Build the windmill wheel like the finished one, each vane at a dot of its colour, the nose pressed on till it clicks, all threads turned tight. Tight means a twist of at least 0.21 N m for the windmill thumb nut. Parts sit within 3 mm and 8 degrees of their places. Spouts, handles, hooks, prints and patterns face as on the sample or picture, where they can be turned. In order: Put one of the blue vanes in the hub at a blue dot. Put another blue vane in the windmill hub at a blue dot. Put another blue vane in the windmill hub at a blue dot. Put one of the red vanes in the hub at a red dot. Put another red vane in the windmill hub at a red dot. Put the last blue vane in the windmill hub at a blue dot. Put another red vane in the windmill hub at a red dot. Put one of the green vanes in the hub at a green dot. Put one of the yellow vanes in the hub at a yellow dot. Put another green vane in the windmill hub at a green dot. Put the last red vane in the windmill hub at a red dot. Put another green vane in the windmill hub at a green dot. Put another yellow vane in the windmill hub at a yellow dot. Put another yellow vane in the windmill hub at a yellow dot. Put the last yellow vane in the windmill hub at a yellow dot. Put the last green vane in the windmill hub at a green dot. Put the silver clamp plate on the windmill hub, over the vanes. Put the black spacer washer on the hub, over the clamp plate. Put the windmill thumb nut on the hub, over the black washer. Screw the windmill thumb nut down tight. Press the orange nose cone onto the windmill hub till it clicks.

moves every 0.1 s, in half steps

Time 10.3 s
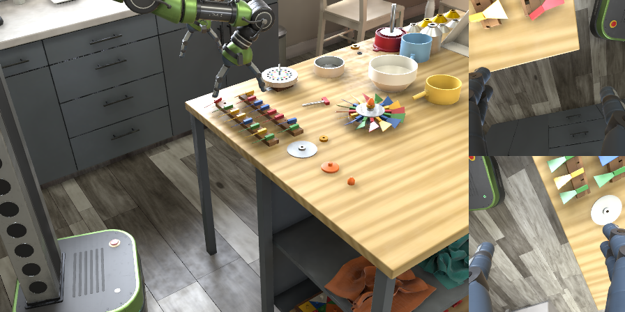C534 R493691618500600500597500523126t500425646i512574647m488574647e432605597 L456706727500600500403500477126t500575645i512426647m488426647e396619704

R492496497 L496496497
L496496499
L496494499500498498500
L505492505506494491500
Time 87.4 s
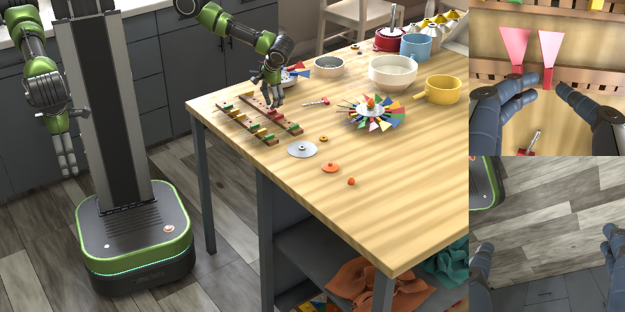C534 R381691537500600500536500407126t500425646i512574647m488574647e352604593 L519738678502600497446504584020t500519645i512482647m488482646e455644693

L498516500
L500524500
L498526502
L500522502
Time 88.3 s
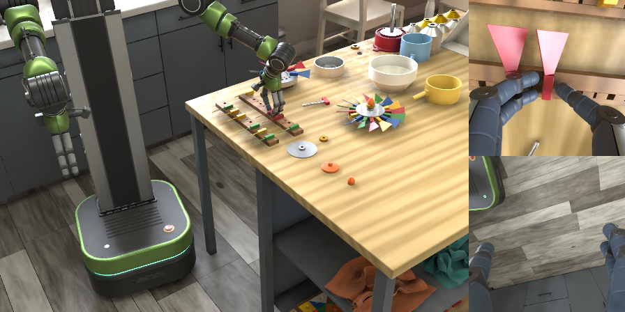C534 R381691537500600500536500407126t500425646i512574647m488574647e352604593 L520744677502600497445504584020t500519645i512482647m488482646e460642692

Lt500496500i500505500
Li500505500m500504500
Lt500496500i500505500m500504500
Lt500496500i500505500m500504500
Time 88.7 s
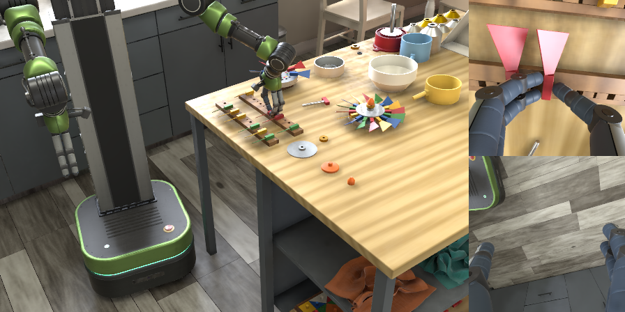C534 R381691537500600500536500407126t500425646i512574647m488574647e352604593 L520744677502600497445504584011t500515645i512487647m488486646e460642692

Lt500496500i500505500m500504500
Lt500499500i500501500m500501500
Lt500496498i500504498m500503499
Lt500492496i500507496m500506497
Lt500491496m500507497
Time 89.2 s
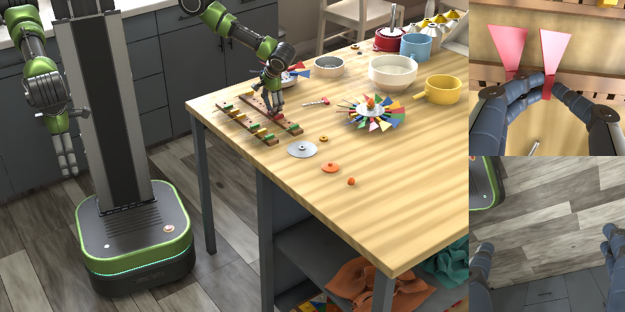C534 R381691537500600500536500407126t500425646i512574647m488574647e352604593 L520744677502600497445504584008t500514645i512489647m488488647e460642692

Lt500491496i500508497m500507497
L498494502
L498488502
L498472502t500492497
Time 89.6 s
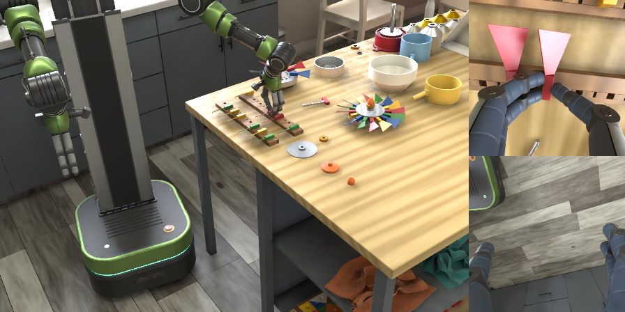C534 R381691537500600500536500407126t500425646i512574647m488574647e352604593 L520743677502600497445503584007t500513644i512489647m488488646e459642692

L498454502
L497434506501494496500
L500420514499488494500
L506418534496472487500
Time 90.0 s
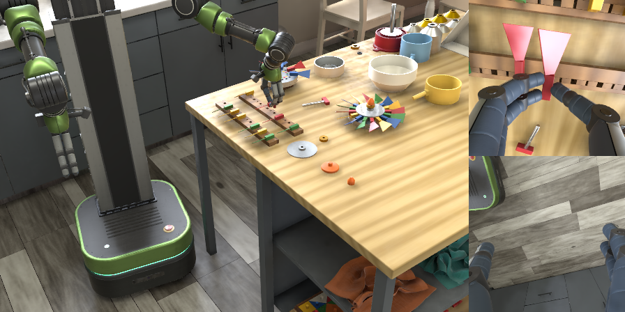C534 R381691537500600500536500407126t500425646i512574647m488574647e352604593 L520733678504600497443504582007t500513645i512489647m488488646e453645695

L515426555495454483500
L521446577492434478500
L526466592488420478500
L531484599485412481500
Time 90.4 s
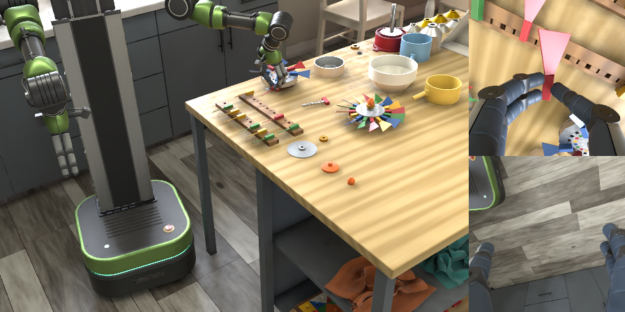C534 R381691537500600500536500407126t500425646i512574647m488574647e352604593 L524723689517599496420516558007t500513645i512489647m488488646e446648701

L532492603484410485500
L534496604485408491500
L534498604486408498500
L535498602489410506500
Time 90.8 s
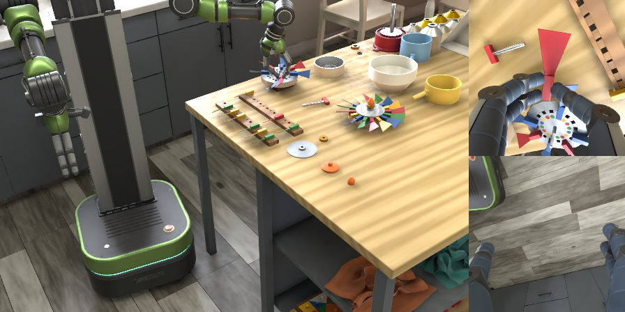C534 R381691537500600500536500407126t500425646i512574647m488574647e352604593 L530722707525597499403525505007t500513645i512489647m488488646e449647707

L535498600490412510500
L531498589495420515500
L525502576497432518500
L517518552500452514500
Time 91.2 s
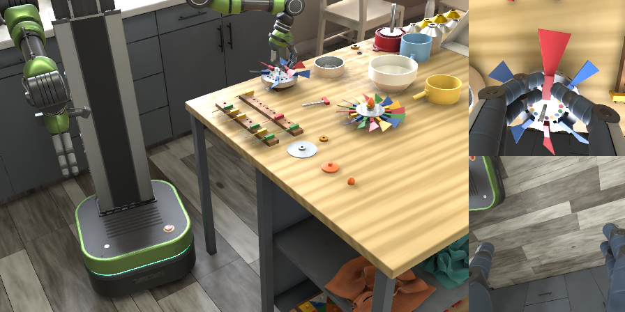C534 R381691537500600500536500407126t500425646i512574647m488574647e352604593 L536723723516599505411516457007t500513645i512489647m488488646e460642714

L511534532500472510500
L503540515
L499534506500496502500
L497520504500498500500
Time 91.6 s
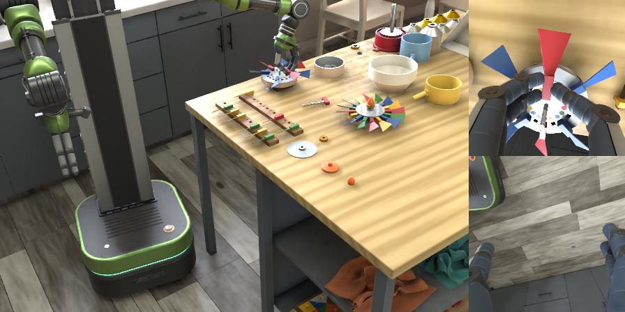C534 R381691537500600500536500407126t500425646i512574647m488574647e352604593 L538729727510599506416512446007t500513645i512489647m488488646e468638717

L496508501
hold
hold
L498500500500498500500
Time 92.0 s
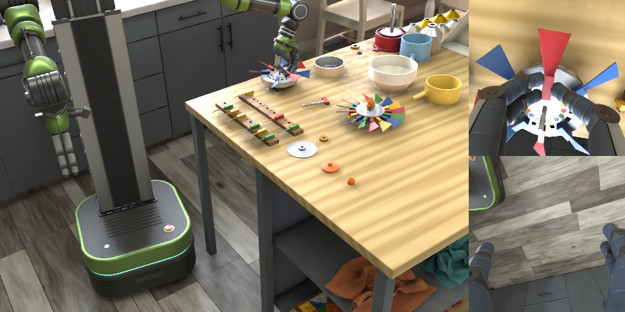C534 R381691537500600500536500407126t500425646i512574647m488574647e352604593 L537730728510599506417512446007t500513645i512489647m488488646e469637718

L498502500500494500500
L500504500
L500504502
L498504502
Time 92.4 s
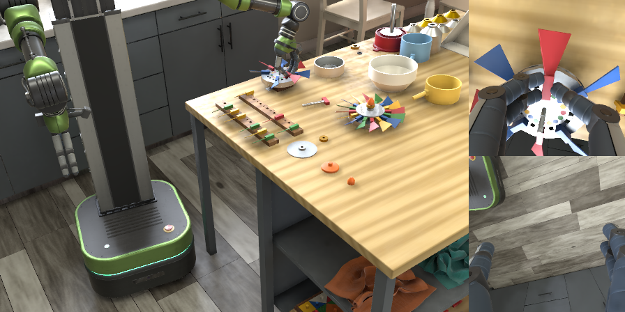C534 R381691537500600500536500407126t500425646i512574647m488574647e352604593 L538731727510599507418512444007t500513645i512489647m488488646e470637718

L496504501
L496506501
L498508502
hold
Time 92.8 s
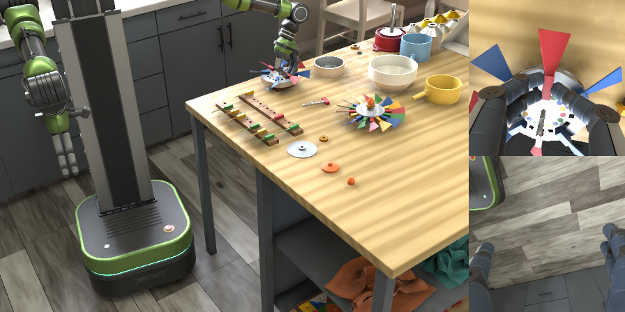C534 R381691537500600500536500407126t500425646i512574647m488574647e352604593 L537733728510599507418512444007t500513645i512489647m488488646e471636718

hold
hold
hold
L498500500
L498504500
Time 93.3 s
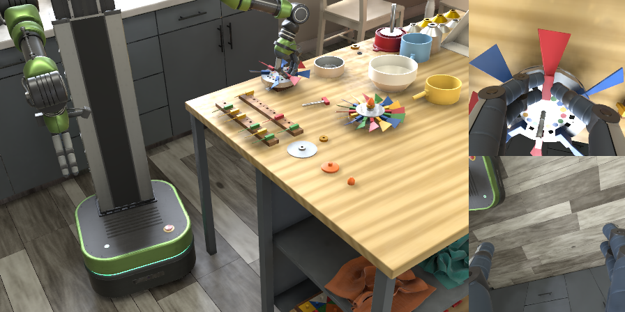C534 R381691537500600500536500407126t500425646i512574647m488574647e352604593 L538733728510599507418512444007t500513645i512489647m488488646e471636718

L498506502
L498508502
L498508502
L498506502
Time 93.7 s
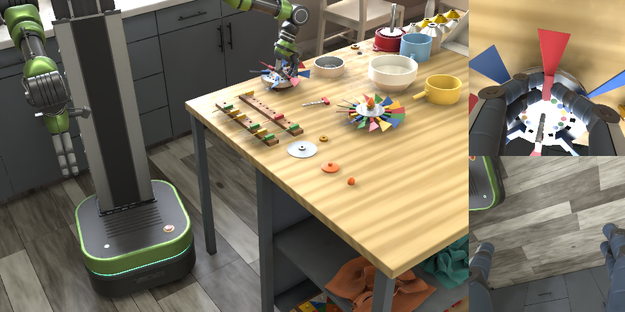C534 R381691537500600500536500407126t500425646i512574647m488574647e352604593 L538735728510599507418512444007t500513645i512489647m488488646e473635718

hold
hold
L498500500
hold
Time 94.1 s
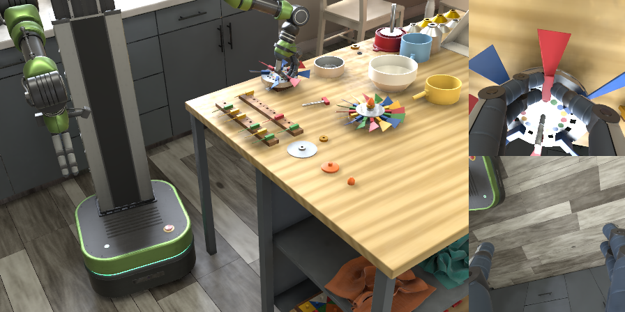C534 R381691537500600500536500407126t500425646i512574647m488574647e352604593 L538735728510599507418512444007t500513645i512489647m488488646e473634719

hold
Lt500494498i500506497m500506498
L498498500t500498499i500502499m500502499
L498496500t500501500i500499500m500499500
L498494500t500502500i500498500m500498500
L498486502t500503500i500497500m500497500
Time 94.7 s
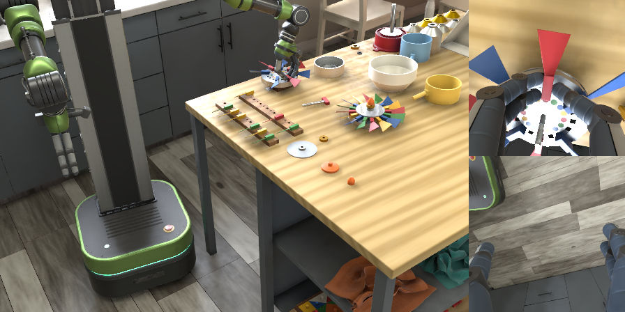C534 R381691537500600500536500407126t500425646i512574647m488574647e352604593 L538735727510599507418512444011t500515645i512487647m488486646e473635718

L496476499t500503500i500497500m500497500
L495466495500496500500i500496500m500497500
L496462487500492500500i500496500
L496470463500478500500t500501500m500498500
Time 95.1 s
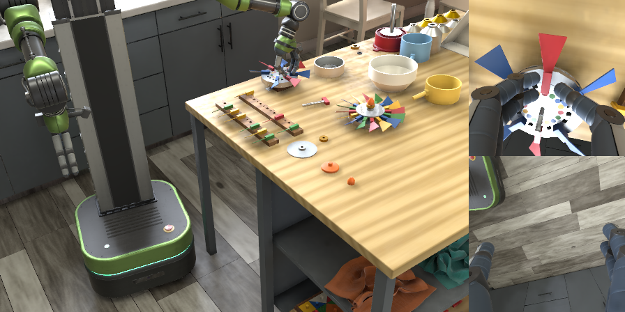C534 R381691537500600500536500407126t500425646i512574647m488574647e352604593 L538730726510599507420512441017t500518645i512483647m488483646e469637717

L499484439498464502500t500501501
L498494408498448502500
L500498388496438501500
L498498374496430501500t500501500
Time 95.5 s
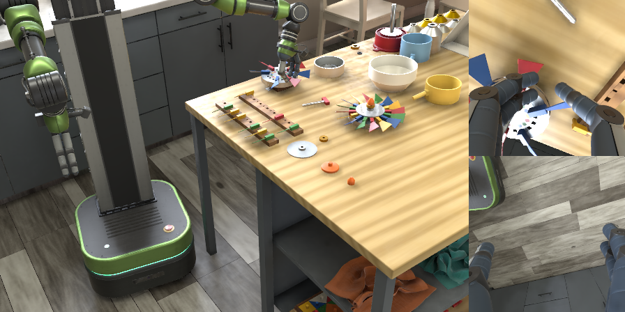C534 R381691537500600500536500407126t500425646i512574647m488574647e352604593 L538729710506599509442511419019t500519646i512482647m488482646e465640712

L496498371496428501500
L497498369496426501500
L497498369494426501500
L497498369494426501500
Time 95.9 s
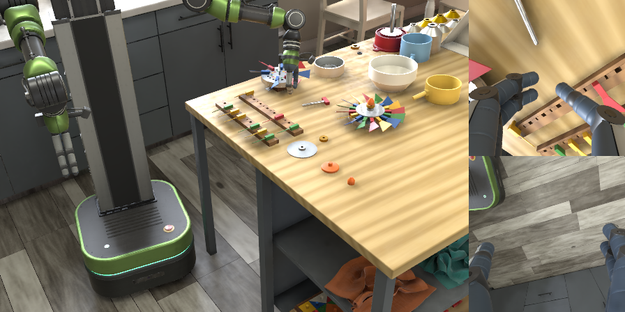C534 R381691537500600500536500407126t500425646i512574647m488574647e352604593 L538729687501600508482508402020t500519646i512482647m488482646e459643706

L498496372494426499500
L498498372494426497500
L498498372494428497500
L497500378494432497500
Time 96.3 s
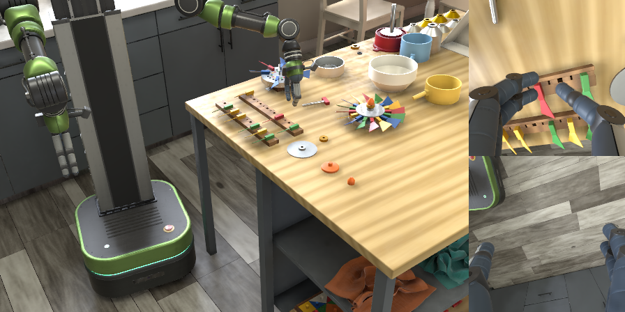C534 R381691537500600500536500407126t500425646i512574647m488574647e352604593 L538729664498600506526506404020t500519646i512482647m488482646e455645699

L497504390496438497500
L497522416496450497500
L498540443496466497500
L497546471498482498500
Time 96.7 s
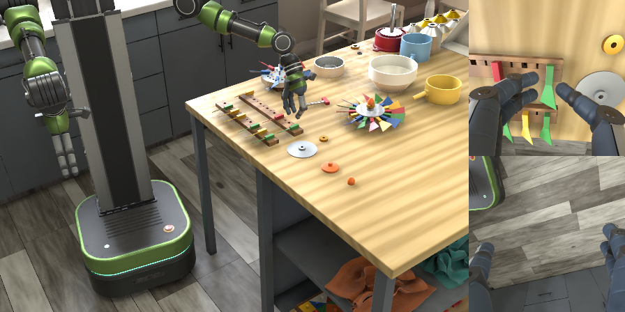C534 R381691537500600500536500407126t500425646i512574647m488574647e352604593 L538734650498600503552504415020t500519646i512482647m488482646e455644694

L498538487498492498500
L496524497
hold
L498500502500500500500
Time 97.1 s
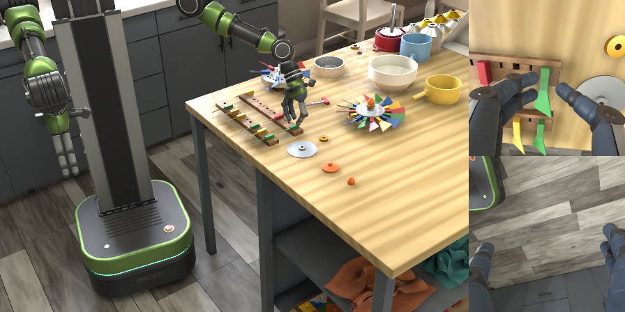C534 R381691537500600500536500407126t500425646i512574647m488574647e352604593 L538738649498600503554504416020t500519646i512482647m488482646e458643692

hold
hold
L495506505
L493514507500498500500
L493522507
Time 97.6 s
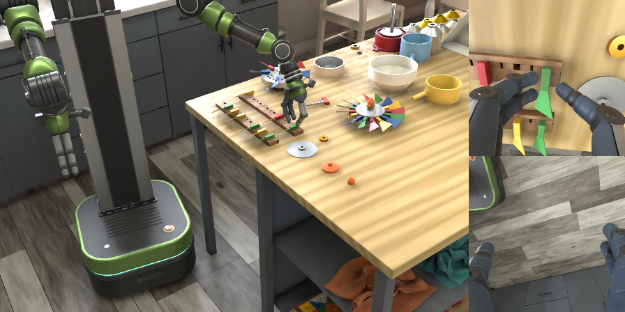C534 R381691537500600500536500407126t500425646i512574647m488574647e352604593 L538739649498600503554504416020t500519646i512482647m488482646e458642692

L495522505
L497520504
L498514502
hold
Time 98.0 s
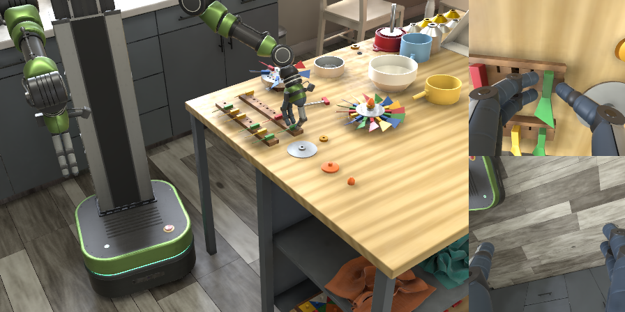C534 R381691537500600500536500407126t500425646i512574647m488574647e352604593 L537743650498600503554504416020t500519646i512482647m488482646e460641691

hold
hold
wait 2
L498498502t500496500i500504500m500504500
Lt500495500i500505500m500505500
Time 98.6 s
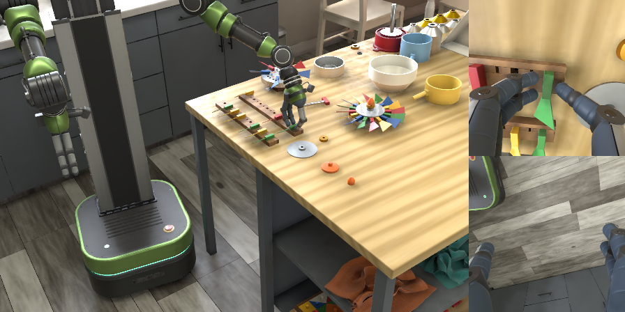C534 R381691537500600500536500407126t500425646i512574647m488574647e352604593 L537743650498600503554504416019t500519646i512483647m488483646e461641691

Lt500495500i500505500
Lt500495500i500505500m500505500
Lt500495500i500505500m500505500
Lt500499500i500501500m500501500
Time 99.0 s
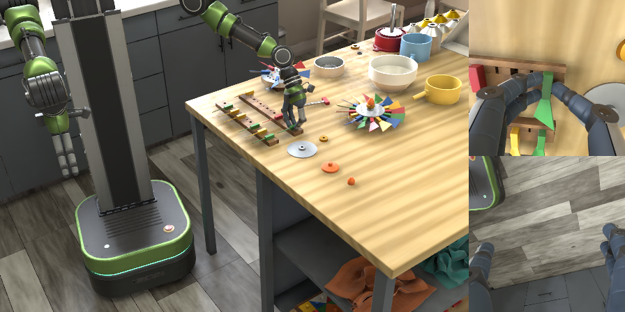C534 R381691537500600500536500407126t500425646i512574647m488574647e352604593 L537743650498600503554504416009t500514646i512487647m488488647e461641691

Lt500496498i500503498m500503498
Lt500492496i500506497m500505497
Lt500490495i500508497m500507497
L498492502t500491496
L498486502499498496500m500508497
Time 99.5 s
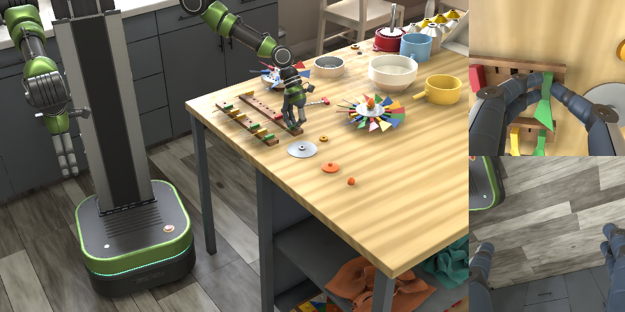C534 R381691537500600500536500407126t500425646i512574647m488574647e352604593 L537743650498600503554504416007t500512645i512488647m488488646e461641691

L496470501499498482500i500508497
L493450503498500463500
L490424510499506449500
L487404526500514445500
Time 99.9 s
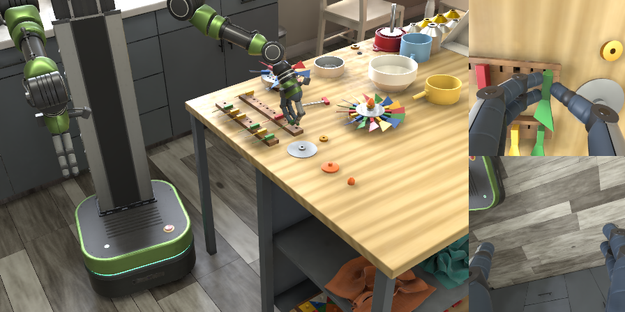C534 R381691537500600500536500407126t500425646i512574647m488574647e352604593 L537736650515599503554494416007t500512645i512488647m488488646e446647696

L487394552505528458500
L487398583512540478500
L489414608520554491500
L490436624523562496500
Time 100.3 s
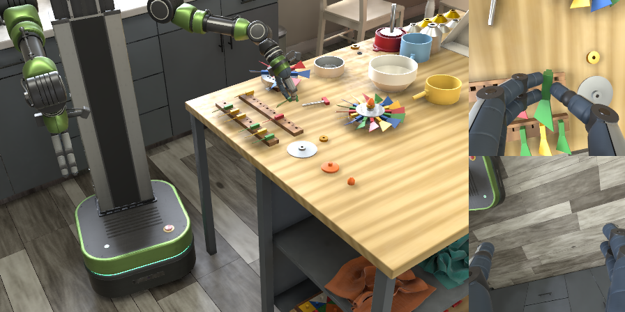C534 R380691537500600500536500407126t500425646i512574647m488574647e352604593 L535719662533594503534491406007t500512645i512488647m488488646e430651704

L489462632525568498500
L486480636527568499500
L486492638527570499500
L484496637527570497500
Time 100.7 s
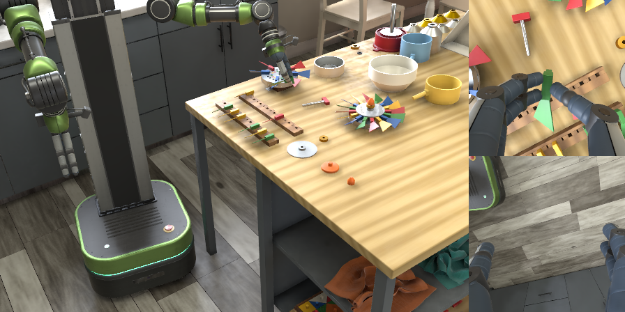C534 R381691537500600500536500407126t500425646i512574647m488574647e352604593 L534714685536593503494506400007t500512645i512488647m488488646e429651707

L486498638527570497500
L486500638527568499500
L486500638527568499500
L486500638527568499500
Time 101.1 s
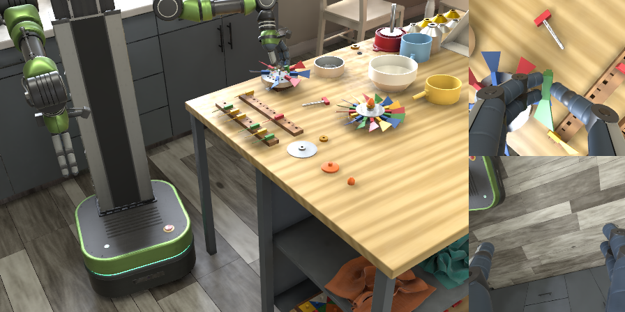C534 R381691537500600500536500407126t500425646i512574647m488574647e352604593 L531714709539592502455521413007t500512645i512488647m488488646e433651709

L484500637527570499500
L485498640527570499500
L483498639527570499500
L484500635525568498500
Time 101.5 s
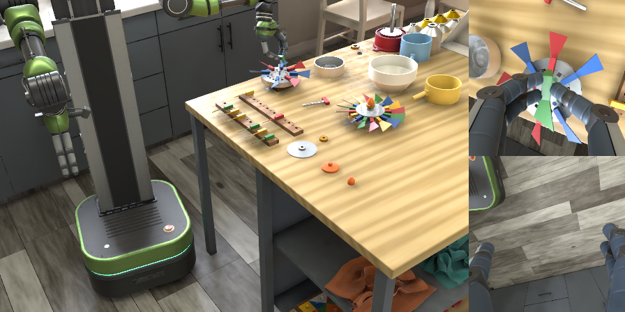C534 R381691537500600500536500407126t500425646i512574647m488574647e352604593 L529714732542591499425534443007t500512645i512488647m488488646e438650714

L484514623522562500500
L489530608520554503500
L494554578515540521500
L499574551509526538500
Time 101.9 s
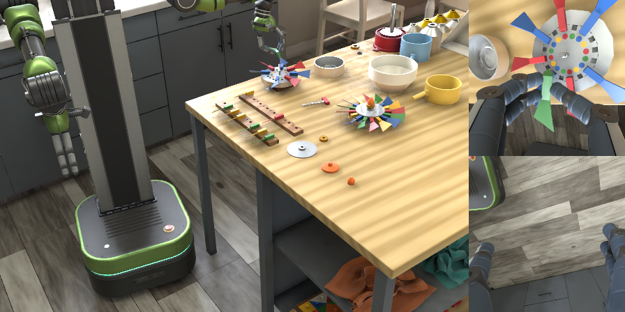C534 R381691537500600500536500407126t500425646i512574647m488574647e352604593 L527719751538592496410536475007t500512645i512488647m488488646e446647720

L502572525507514550500
L502554511505506550500
L501528504504502537500
L498510502502500521500
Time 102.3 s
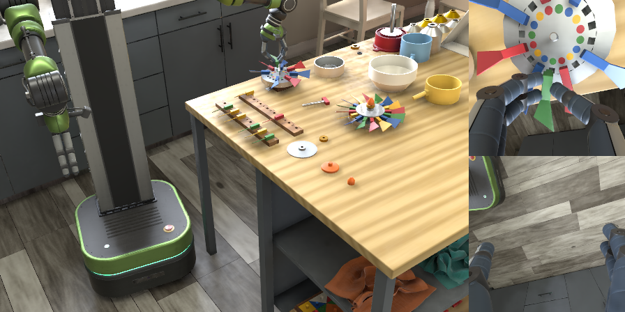C534 R381691537500600500536500407126t500425646i512574647m488574647e352603593 L528730754511599497402511482007t500512645i512488647m488488646e466637728

hold
hold
hold
L498500500
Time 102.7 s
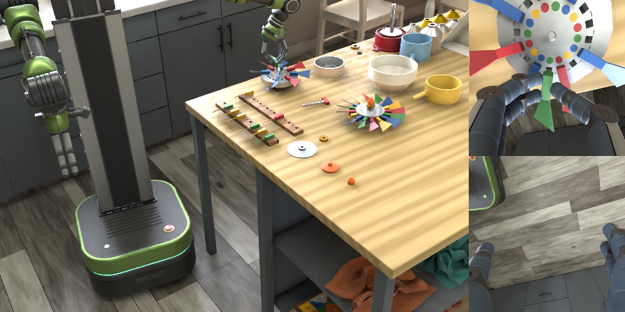C534 R381691537500600500536500407126t500425646i512574647m488574647e352604593 L527730754508600498402507482007t500512645i512488647m488488646e469636728

L500502500
L500504500
L498504502
L496504501
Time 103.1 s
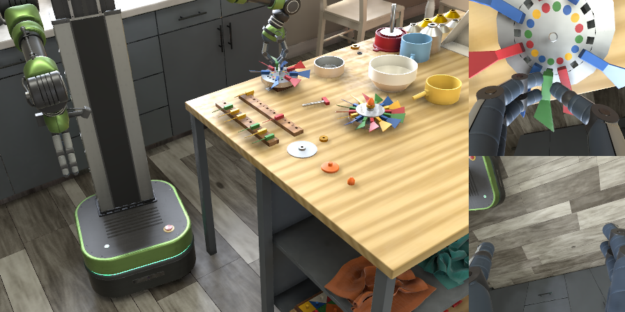C534 R381691537500600500536500407126t500425646i512574647m488574647e352604593 L527731754508600498402507482007t500512645i512488647m488488646e469635729

L496504501
L496506501
hold
L498504502
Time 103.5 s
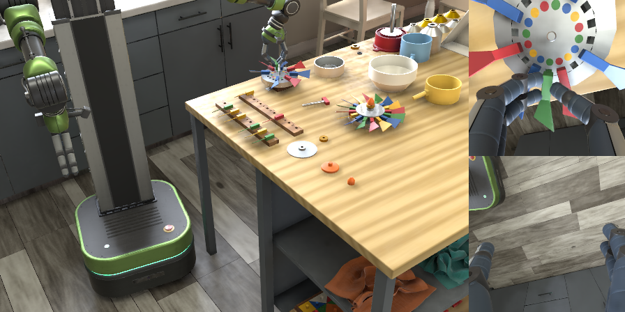C534 R381691537500600500536500407126t500425646i512574647m488574647e352604593 L527732754508600498402507482007t500512645i512488647m488488646e470634729

hold
hold
hold
hold
Lt500496499i500505498m500504499
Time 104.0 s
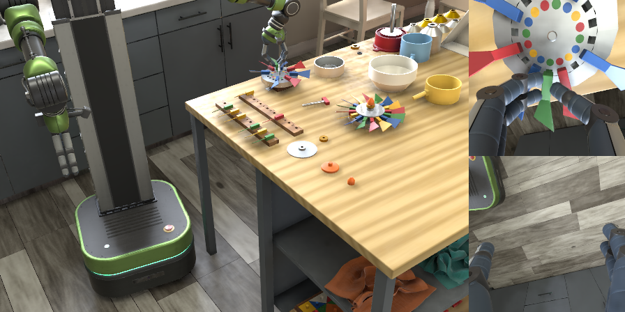C534 R381691537500600500536500407126t500425646i512574647m488574647e352604593 L527733754508600498402507482007t500512645i512488647m488488646e471634729

L498500500t500501500i500501500m500501500
Lt500501500i500498500m500499500
L498498500t500502500i500497500m500497500
L496496501t500503500i500496500m500496500
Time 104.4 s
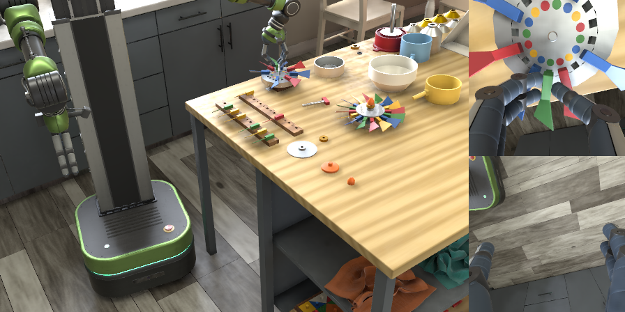C534 R381691537500600500536500407126t500425646i512574647m488574647e352604593 L527733754508600498402507482011t500514645i512486647m488486647e471634729

L496492501t500504500i500496500
L498486500t500504500
L502482498t500504500
L513482496500500498500t500502500
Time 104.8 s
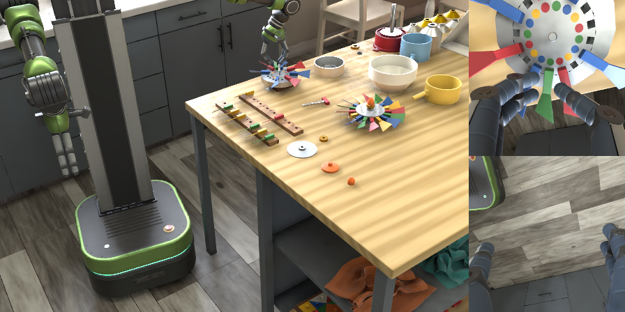C534 R381691537500600500536500407126t500425646i512574647m488574647e352604593 L528731754508600498402507482018t500518645i512483647m488483647e469635728

L521488494501500496500m500499500
L521494494501500494500
L517502495
L511508498
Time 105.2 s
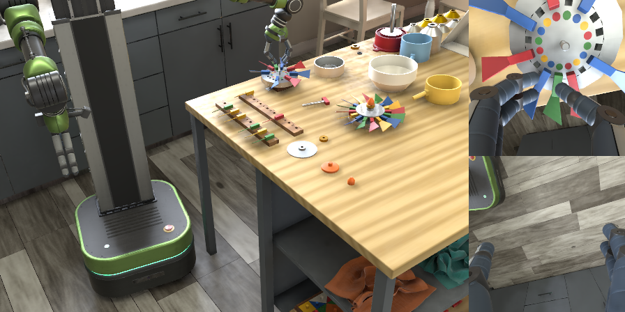C534 R381691537500600500536500407126t500425646i512574647m488574647e352604593 L531730753510599498402510482019t500519645i512482647m488482647e471634728

L504510501
L498510502
Lt500500501
L496490501
